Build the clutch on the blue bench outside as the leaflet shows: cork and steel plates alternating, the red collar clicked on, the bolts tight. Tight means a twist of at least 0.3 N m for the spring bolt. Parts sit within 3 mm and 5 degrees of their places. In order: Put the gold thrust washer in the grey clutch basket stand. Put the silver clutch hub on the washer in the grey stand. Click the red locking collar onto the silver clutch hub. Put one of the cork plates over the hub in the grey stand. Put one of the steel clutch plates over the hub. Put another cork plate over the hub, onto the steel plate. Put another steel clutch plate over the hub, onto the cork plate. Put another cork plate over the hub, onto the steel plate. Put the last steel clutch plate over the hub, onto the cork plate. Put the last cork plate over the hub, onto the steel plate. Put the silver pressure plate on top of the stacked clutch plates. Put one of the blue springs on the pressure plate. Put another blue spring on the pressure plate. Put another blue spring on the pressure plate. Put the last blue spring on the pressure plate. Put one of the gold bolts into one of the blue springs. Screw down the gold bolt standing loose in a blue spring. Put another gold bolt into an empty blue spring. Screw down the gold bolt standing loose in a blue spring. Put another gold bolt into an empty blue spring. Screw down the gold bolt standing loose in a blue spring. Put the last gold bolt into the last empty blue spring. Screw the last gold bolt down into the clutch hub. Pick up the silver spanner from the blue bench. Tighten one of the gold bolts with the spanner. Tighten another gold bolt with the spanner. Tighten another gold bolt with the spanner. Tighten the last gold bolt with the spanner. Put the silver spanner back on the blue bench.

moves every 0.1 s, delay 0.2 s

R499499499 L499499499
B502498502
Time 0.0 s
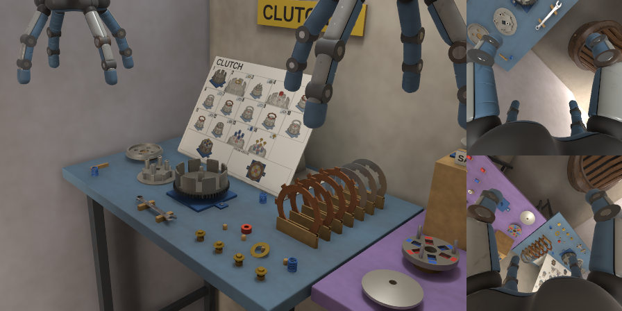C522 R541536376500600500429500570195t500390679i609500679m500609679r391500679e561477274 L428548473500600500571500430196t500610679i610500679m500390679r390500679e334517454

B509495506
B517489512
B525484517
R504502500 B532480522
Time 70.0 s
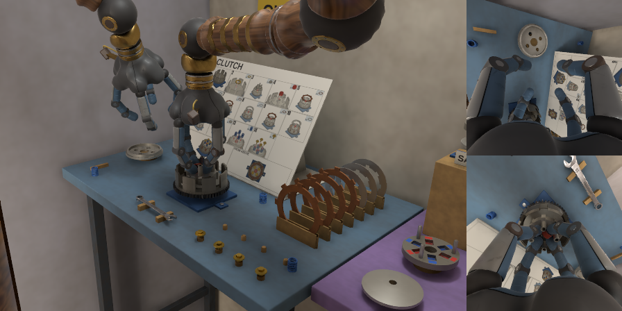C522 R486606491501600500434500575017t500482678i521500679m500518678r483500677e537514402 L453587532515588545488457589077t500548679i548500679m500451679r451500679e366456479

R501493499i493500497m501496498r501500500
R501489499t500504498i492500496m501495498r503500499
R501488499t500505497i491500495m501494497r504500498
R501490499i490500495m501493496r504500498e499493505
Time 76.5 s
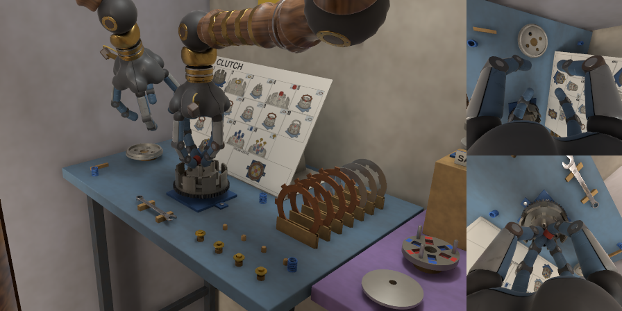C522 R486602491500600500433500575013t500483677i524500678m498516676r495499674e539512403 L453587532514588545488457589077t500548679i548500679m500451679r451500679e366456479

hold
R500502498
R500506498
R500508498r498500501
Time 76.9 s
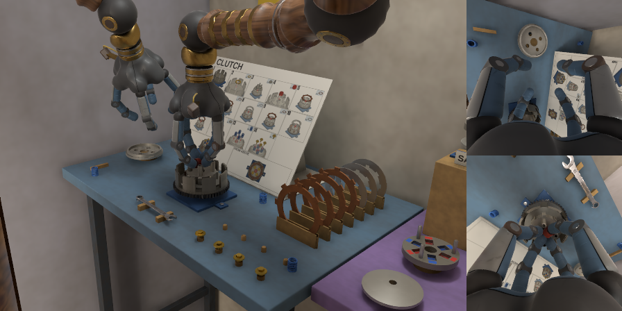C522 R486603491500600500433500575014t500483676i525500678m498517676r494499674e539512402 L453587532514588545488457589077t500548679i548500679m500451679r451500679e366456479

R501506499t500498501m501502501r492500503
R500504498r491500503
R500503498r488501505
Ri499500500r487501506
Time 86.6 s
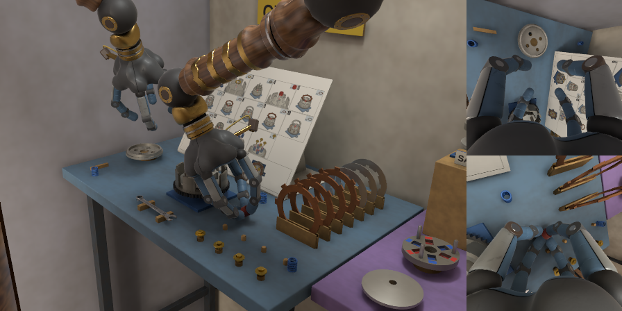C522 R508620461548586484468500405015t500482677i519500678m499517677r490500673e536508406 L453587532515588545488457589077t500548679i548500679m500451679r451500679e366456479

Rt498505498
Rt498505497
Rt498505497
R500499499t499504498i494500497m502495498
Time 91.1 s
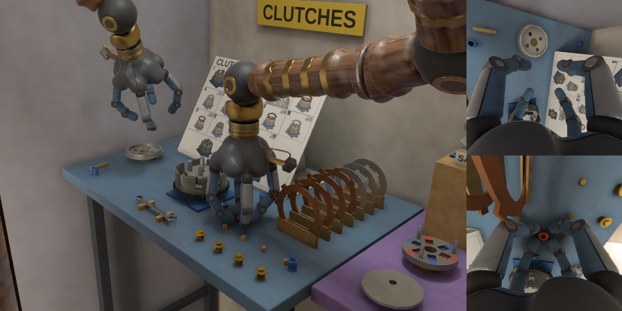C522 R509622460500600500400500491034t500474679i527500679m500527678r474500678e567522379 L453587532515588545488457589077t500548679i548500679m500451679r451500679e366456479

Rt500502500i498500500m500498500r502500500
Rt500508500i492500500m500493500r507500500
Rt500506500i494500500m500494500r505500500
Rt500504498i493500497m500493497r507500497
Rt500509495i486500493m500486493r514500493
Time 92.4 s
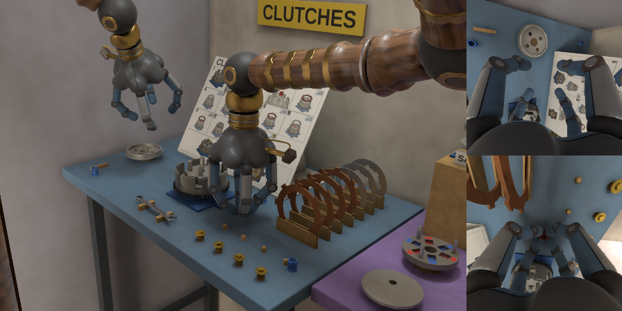C522 R509615461500600500400500493015t500482677i517500677m500517676r482500677e569520379 L453587532514588545488457589077t500548679i548500679m500451679r451500679e366456479

R474470531499526500500e471488531
R471469536500529500500e466487533
R470469537500531500500
R472473536500532500500
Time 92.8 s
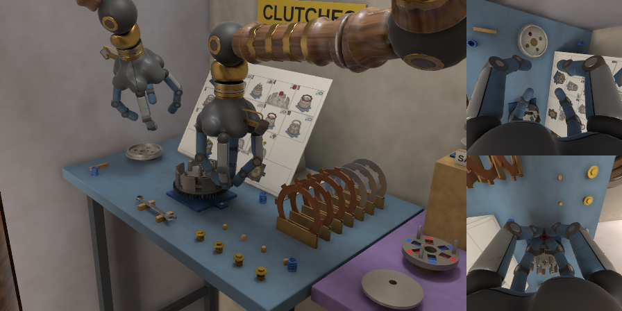C522 R498602475500600499405500530015t500482677i517500677m500517676r482500677e559516391 L453587532514588545488457589077t500548679i548500679m500451679r451500679e366457479

R476485530501529499500
R481496523501525499500
R489505514501517500500
R495509506502510500500
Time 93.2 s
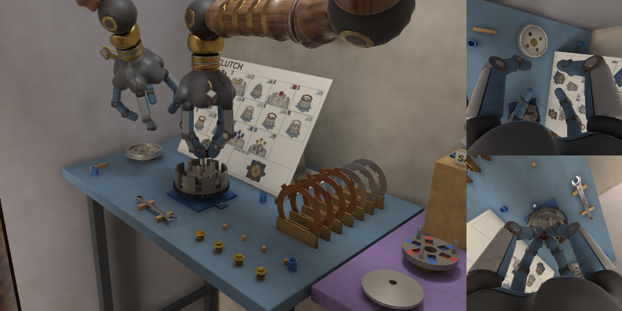C522 R487595490500600498429501570015t500482677i517500677m500517676r482500677e542512402 L453587532515588545488457589077t500548679i548500679m500451679r451500679e366456479

R499506501
R501501499501501500500
R501499498
hold
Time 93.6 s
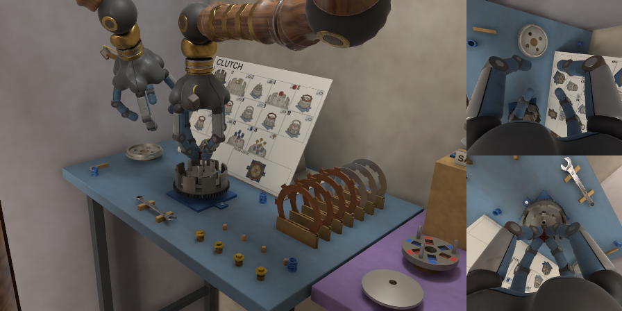C522 R486598491500600499433501574015t500482677i517500677m500517676r482500677e539513402 L453587532514588545488457589077t500548679i548500679m500451679r451500679e366456479

R500500498
R500506499500498500500
R499512499
R499513499501498500500
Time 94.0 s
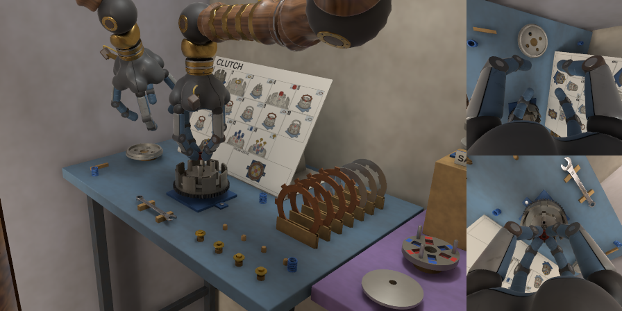C522 R486599491500600499432501574015t500482677i517500677m500517676r482500677e539513402 L453587532514588545488457589077t500548679i548500679m500451679r451500679e366456479

R500511498501499500500e493501503
R500509498e494499503
R500506498
R500504497
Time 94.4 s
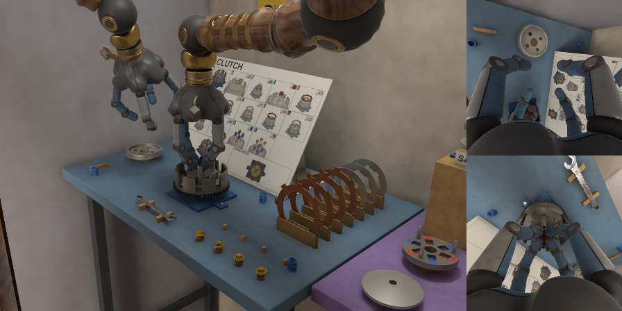C522 R486604491500600500431500573015t500482677i517500677m500517676r482500677e537514402 L453587532514588545488457589077t500548679i548500679m500451679r451500679e366456479

hold
Ri487499493m502487494r514502493
hold
Rt500506497i490499495m501490495r511501495
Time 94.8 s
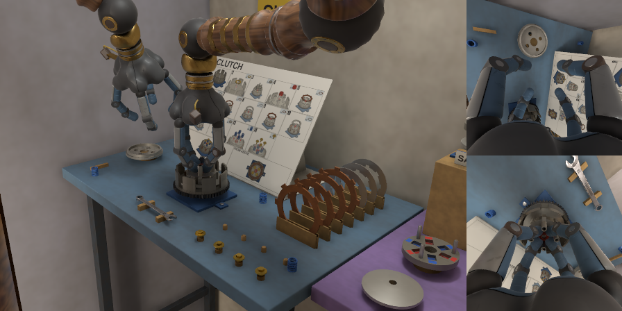C522 R486606491500600500431500573015t500482677i517500677m500517677r482500677e537514402 L453587532514588545488457589077t500548679i548500679m500451679r451500679e366456479

Rt500502499i496500498m500497498r504500498
Rt500499500i501500500m499500499r500499500
R500496498t500499500m500501500r499500500
R500492498m500500499r500500499
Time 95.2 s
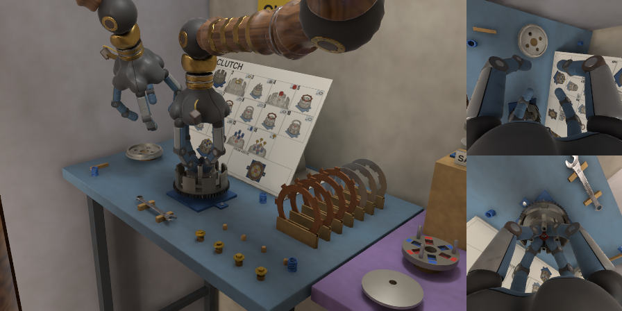C522 R486606491500600500431500573017t500481677i518500677m500518677r481500678e537514402 L453587532514588545488457589077t500548679i548500679m500451679r451500679e366456479

R500489498
R500489498
R500493499i501500500m500501500
R501497499t500498501i503500501m500503502r498500501
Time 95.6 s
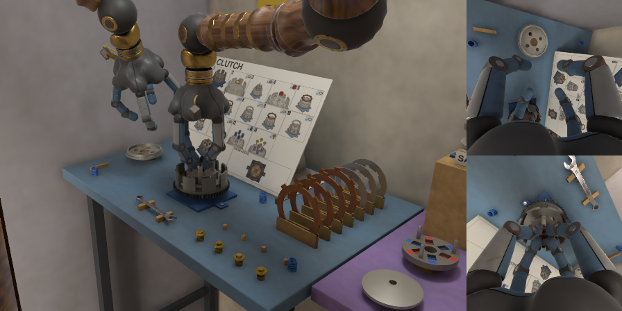C522 R486602491500600500431500573018t500481677i518500677m500518676r481500677e538513402 L453587532515588545488457589077t500548679i548500679m500451679r451500679e366456479

Rt500497501i504500501m500504502r497500502
Rt500497501i504500501r496500502
Rt500501501i500500501m500500501r500500501
Rt500504501i497500501m500497501r504500501
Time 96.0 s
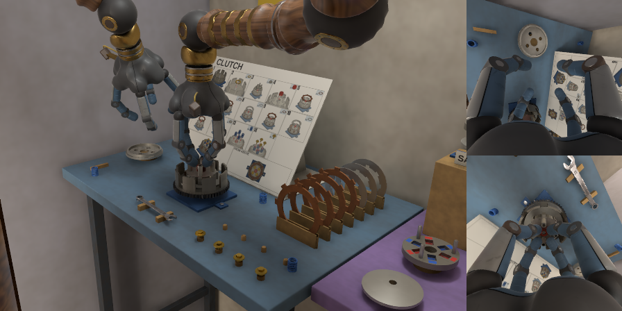C522 R486602491500600500431500573024t500478678i522500678m500521678r479500678e538513402 L453587532514588545488457589077t500548679i548500679m500451679r451500679e366456479

hold
Rt500505500i495500500m500495500r505500500
Rt500506500i495500500m500495500r506500500
Ri495500500m500494500r506500500
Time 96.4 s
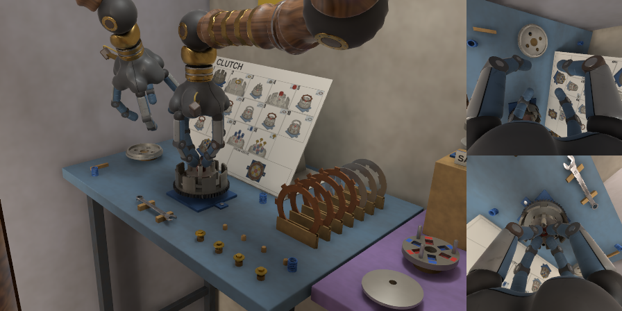C522 R486602491500600500431500573016t500483679i519500679m500519679r482500679e538513402 L453587532514588545488457589077t500548679i548500679m500451679r451500679e366456479

Rt500506500i495500500m500494500r506500500
Rt500506500i494500500m500494500r506500500
Rt500506499i494500499m500494499r507500499
Rt500506499i493500499m500493499
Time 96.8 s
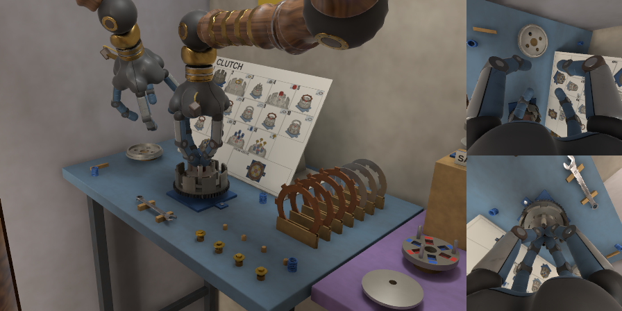C522 R486602491500600500431500573004t500489680i514500680m500513680r487500680e538513402 L453587532514588545488457589077t500548679i548500679m500451679r451500679e366456479

Rt500504498i496500498m500495498r506500497
R500502498t500507497i492500496m500491496r510500495
R500505498t500508496m500491495r511500495
R500508498
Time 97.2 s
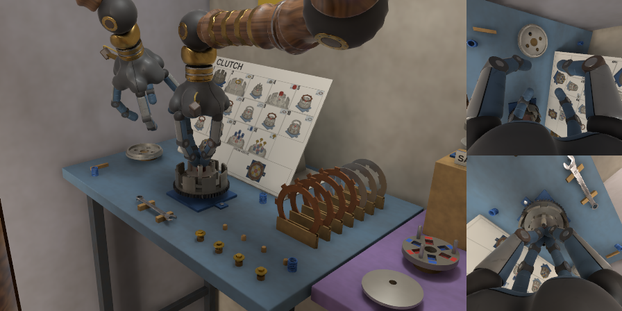C522 R486602491500600500431500573002t500490681i512500680m500511681r488500681e538513402 L453587532514588545488457589077t500548679i548500679m500451679r451500679e366456479

R500511498t500510494i487499493m500487492r515500492
R500516497t500511494i486499492m500486492r516500491
R499519497t500512494i485500492m500485492r516500491
R499520497t500512493i484500491m499484491r517500490
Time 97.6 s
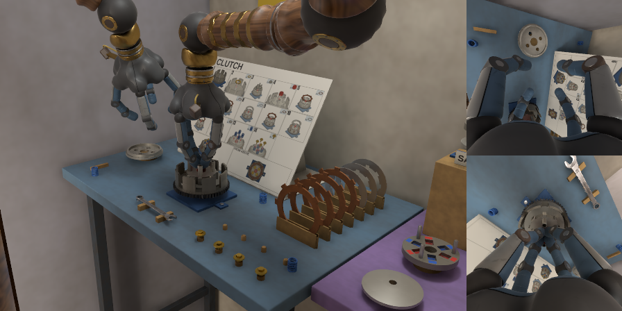C522 R486603492500600501431500573001t500491680i512500680m501511680r490500681e537514402 L453586532515588545488457589077t500548679i548500679m500451679r451500679e366456479

Rt500513492i483500490m499483490r519500489
Rt500514492i482500489m499482489r520500488
Rt500515492i480500489m499481489r521500488
R500519496t500516491i479500488m499480488r522501487
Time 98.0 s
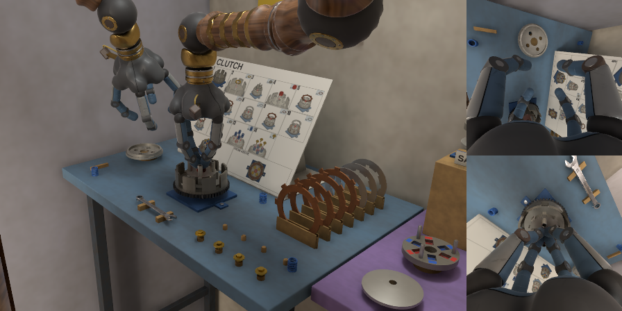C522 R486603492501600501431500573000t500490680i512500680m501510680r490499680e537513403 L453586532514588545488457589077t500548679i548500679m500451679r451500679e366457479

R500513496i478500487m499478487r523501486
R500506496t500517490i477500486m499477486r524501485
R499501497t500518489i476500485m499476485r526500484
R499496497t500519489i475500484m499475484r527500483
R499495496t500520488i474500483m500474483r528501482
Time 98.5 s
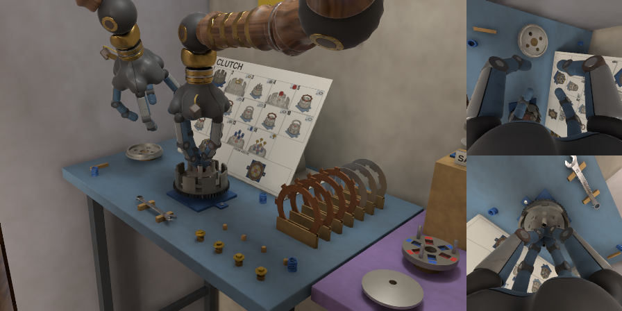C522 R486603492501600500431501573000t500491680i511500680m500510680r489499681e537514402 L453587533514588545488457589077t500548679i548500679m500451679r451500679e366457479

Ri473500482m500473481r529500480
R500497497i475499483m500474482r528499481
Ri474499483r528499481
Rt500520487i473500482m500473481r529499480
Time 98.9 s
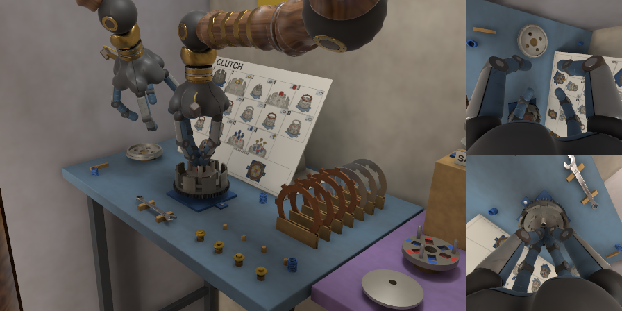C522 R486602491500600500431500573000t500492680i511501680m500510680r490501681e538514402 L453586532515588545488457589077t500548679i548500679m500451679r451500679e366456479

Rt500521487i472500481m500472480r530500479
Rt500518489i476500484m500475483r527500482
Rt500505494i490499491m500490491r511499490
Rt500490499i506499498m500507498r494499497
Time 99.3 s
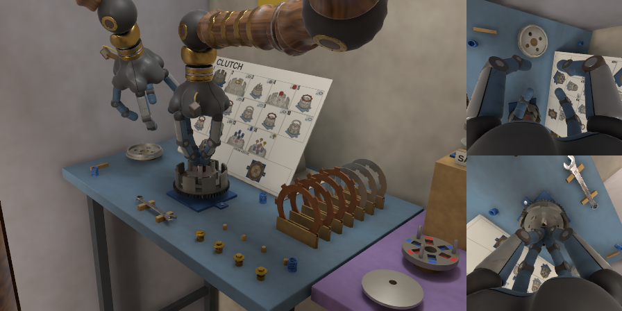C522 R486602491500600500431500573000t500492680i511501680m500510680r490501681e538514402 L453587532514588545488457589077t500548679i548500679m500451679r451500679e366456479

Rt500481502i513500500m501514500r486500499
Rt500487500m501513501
Rm500509501r491501501
hold
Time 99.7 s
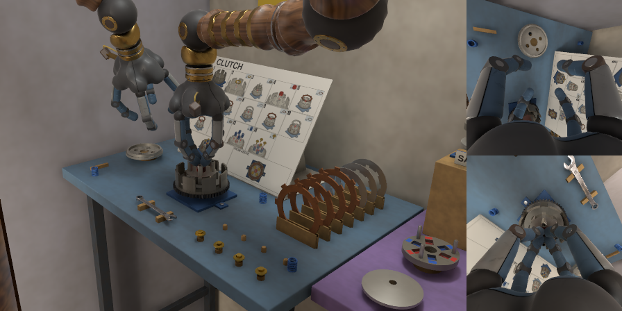C522 R486602491500600500431500573024t500476680i520500678m501520679r479500678e538514402 L453587532514588545488457589077t500548679i548500679m500451679r451500679e366456479

Rt500501500i501500500m499501500r500499500
Rr500499500
hold
hold
R500503498
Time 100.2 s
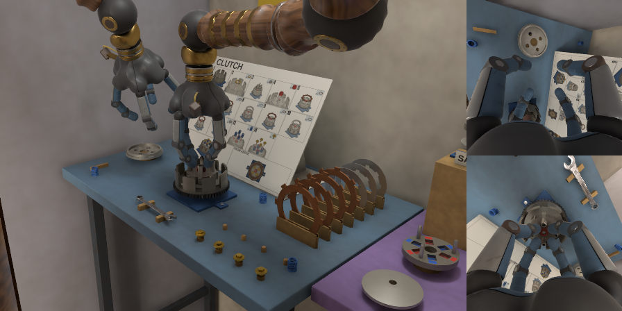C522 R486602491500600500431500573027t500477679i524500679m500524679r476500679e538514402 L453587532514588545488457589077t500548679i548500679m500451679r451500679e366456479

R500507498
R500508498
R500507499
hold
hold
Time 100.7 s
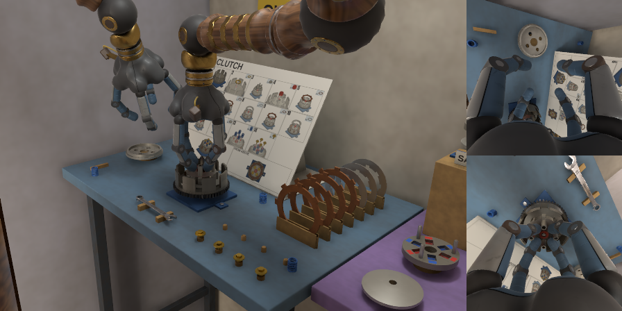C522 R486605491500600500431500573027t500477679i524500679m500524679r476500679e537515402 L453587532514588545488457589077t500548679i548500679m500451679r451500679e366456479

hold
hold
Rt500503500i497500500m500498500r503500500
Rt500505500i495500500m500495500r505500500
Ri495500500
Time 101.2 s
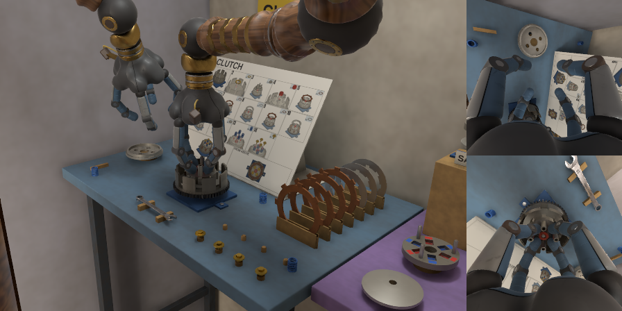C522 R486605491500600500431500573027t500477679i524500679m500524679r477500679e537515402 L453587532514588545488457589077t500548679i548500679m500451679r451500679e366456479

Rt500501499i498500499m500499499r502500499
Rt500502498i497500498m500498498r503500498
Rt500503499i497500498m500498499r504500498
hold
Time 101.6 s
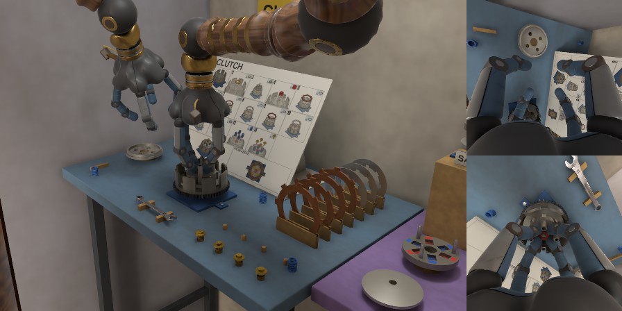C522 R486606491500600500431500573018t500482679i518500678m500519678r480500678e537515402 L453587532514588545488457589077t500548679i548500679m500451679r451500679e366456479

Rr503500499
R500498498e496495504
R500497498m500498499
Ri499500500
R500498498
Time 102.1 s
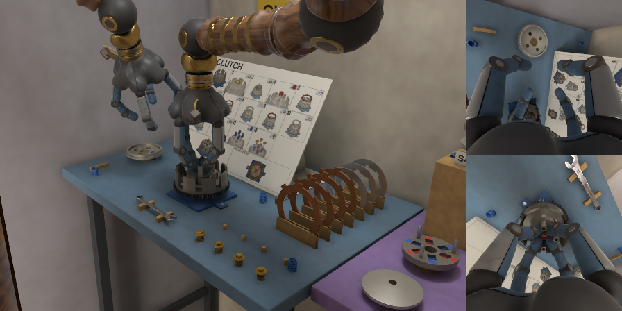C522 R486605491500600500431500573017t500482679i517500678m500519678r480500679e537514402 L453587532514588545488457589077t500548679i548500679m500451679r451500679e366456479

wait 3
Rt500501500m500499500r501500500
Rt500499500m500501500r499500500
Ri501500500
Rt500498500i502500500m500502500r498500500
Rt500498500i503500500m500503500r498500500
Rt500497500i504500500m500504500r497500500
Rt500493500i507500501m500506501r495500500
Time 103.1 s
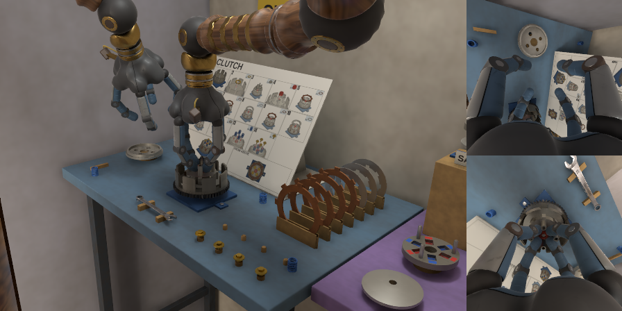C522 R486605491500600500431500573020t500480679i519500678m500520678r479500679e537514402 L453587532514588545488457589077t500548679i548500679m500451679r451500679e366456479

Rt500494500
Ri505500501
Rm500502500
Rm500501500
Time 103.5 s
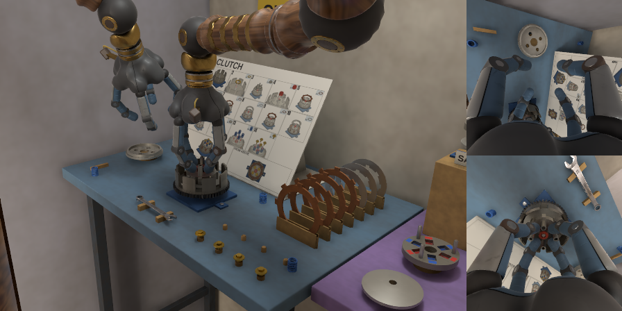C522 R486605491500600500431500573032t500473679i525500679m500525679r474500679e537514402 L453587532514588545488457589077t500548679i548500679m500451679r451500679e366456479

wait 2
R500492498
R500485498
R501477499
R504474498500501500500
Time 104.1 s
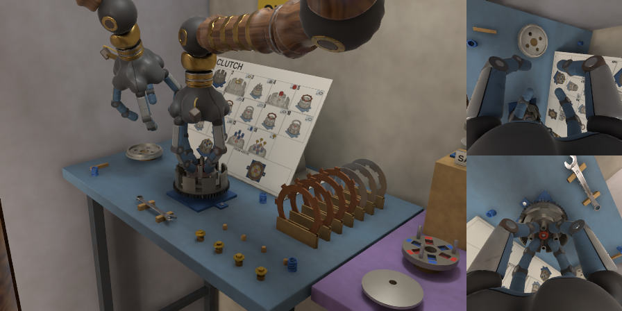C522 R486603491500600500431500573033t500473679i526500679m500526678r474500679e538513402 L453587532515588545488457589077t500548679i548500679m500451679r451500679e366456479

R516478494500505500500
R529486489500509500500e524499492
R543492484500513500500e533504484
R554494480499517500500e536508477
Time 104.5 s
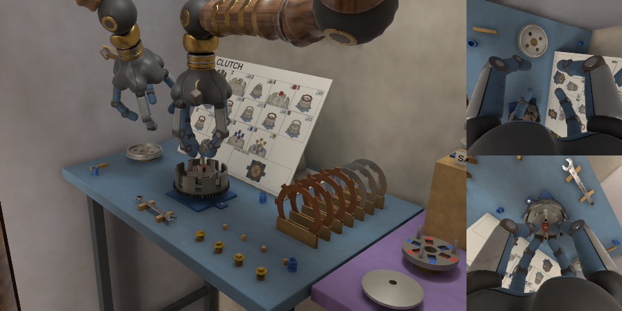C522 R490594490500600500435500576033t500473679i526500679m500526678r474500679e547512400 L453587532515588545488457589077t500548679i548500679m500451679r451500679e366456479

R559496478499519501500e537509472
R560496478500519501500e536508471
R560495478500519500500
R559495478499519499500
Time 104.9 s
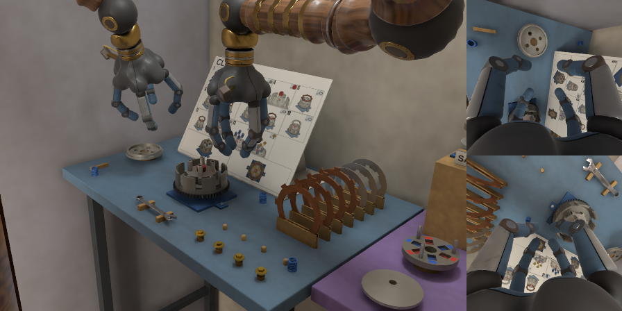C522 R513591481500600501457499590033t500473679i526500679m500526678r474500679e564516386 L453587532514588545488457589077t500548679i548500679m500451679r451500679e366456479

R559495478499519500500
R558495479499518500500e525503473
R554495481499517499500e522500476
R546496483500514499500e516500481
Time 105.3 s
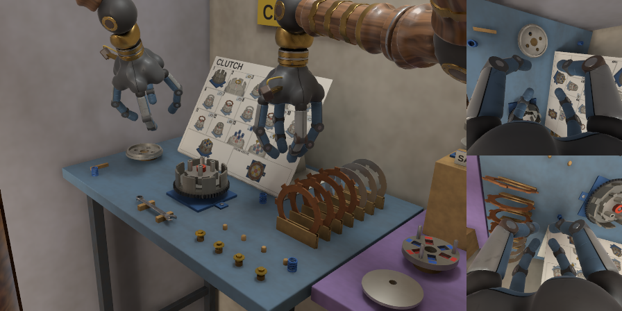C522 R539589472499600501484499599033t500473679i526500679m500526678r474500679e577520371 L453587532515588545488457589077t500548679i548500679m500451679r451500679e366456479

R532497488500510500500
R519498492500506500500
R508498496
R502499498499501499500
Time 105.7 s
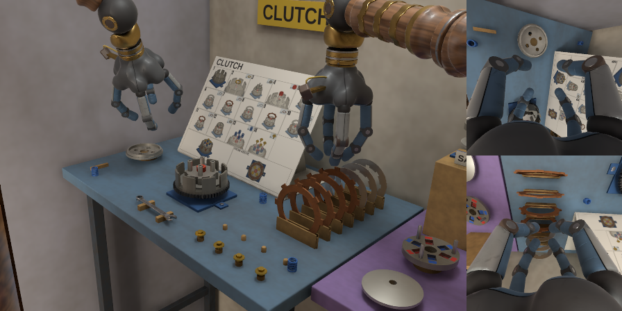C522 R557588466500600501503499600033t500473679i526500679m500526678r474500679e582521363 L453587532514588545488457589077t500548679i548500679m500451679r451500679e366456479

hold
R500499499500500500500
hold
R500499498
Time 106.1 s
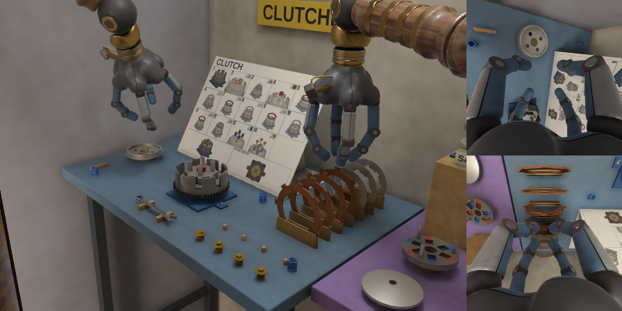C522 R558588465500600500505500600033t500473679i526500679m500526678r474500679e582521363 L453587532514588545488457589077t500548679i548500679m500451679r451500679e366456479

R499502498t500502500i499500500m500499501r501500500
R499507499t500503499i497500499m500498499r503500499
R499512499t500503500i498500500m500498500r502500500
R500517499t500502499i497500499m500497499r503500499
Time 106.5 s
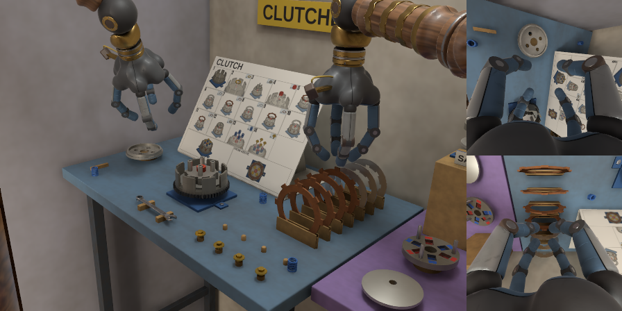C522 R558589465500600500505500600032t500474679i526500679m500526679r474500679e582521363 L453587532515588545488457589077t500548679i548500679m500451679r451500679e366456479

R501518498m500497499
R500516498i500499500m501500500r501500500
R500510498t500501499i498500499m500499499r502500499
Rt500501500
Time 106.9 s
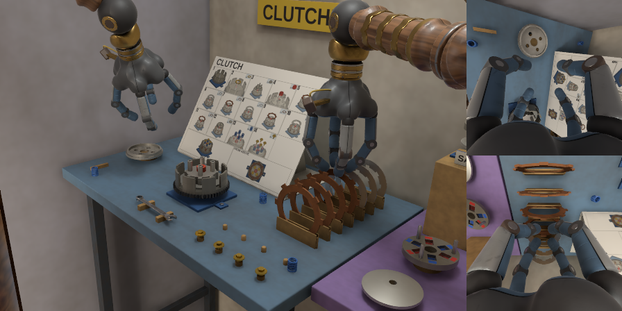C522 R558597465500600500505500600027t500477678i523500678m500523678r477500678e580524363 L453587532514588545488457589077t500548679i548500679m500451679r451500679e366456479

Rt500501500
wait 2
Rt500503501i498500502m500499502r502500502 Lt500506500i505500500m500495500r495500500
Lt500511500i511500500m500489500r489500500
Rt500503501i497500501m500497501r503500501 Lt500515500i516500500m500485500r485500500
